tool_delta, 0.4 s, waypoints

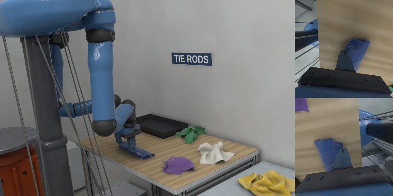R -136 623 1650, 0 100 0, -80 0 -60, 3. L -218 623 1808, 0 100 0, 80 0 59, 2. Base. Camera 1544, -2 22 98, 100 9 0

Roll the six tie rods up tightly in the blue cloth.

R501502513500500500503 L499492500500500500501
